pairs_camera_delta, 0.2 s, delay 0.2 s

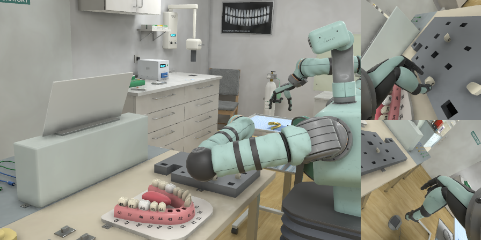R 429 -54 1636, -1 97 23, -91 -11 40, 48, tips 13 -2 104, 13 80 105, 5 37 62. L 123 180 1367, -2 97 23, 85 14 -51, 19, tips 12 -17 104, 13 -62 106, 5 -37 62. Base. Camera 556, 2 -97 -23

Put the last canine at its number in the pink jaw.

R: position x=+0 y=+0 z=+0 grip=-1 thumb thumb_x=+0 thumb_y=+0 thumb_z=+0 index index_x=+0 index_y=+0 index_z=+0 middle middle_x=+0 middle_y=+0 middle_z=-1 | L: position x=-1 y=+21 z=+5 grip=-8 thumb thumb_x=+0 thumb_y=-5 thumb_z=+0 index index_x=+0 index_y=+6 index_z=+0 middle middle_x=+0 middle_y=+0 middle_z=+0 | base forward=+0 left=+0 turn_left=+0.0
